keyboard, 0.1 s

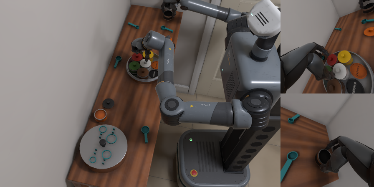R 176 1166 1380, 0 100 1, -69 -1 72, 35, tips 17 11 124, 27 81 125, 6 44 75, -13 40 66. L 9 1106 988, -1 100 -1, 62 0 -79, 42, tips 17 -6 123, 27 -86 125, 6 -44 73, -13 -40 65. Base. Camera 1209, 0 83 56, 100 0 0

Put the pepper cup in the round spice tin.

R> x17 thumb 1 5 0 index 0 -3 0 L> a12 f2 s19 q1 z8
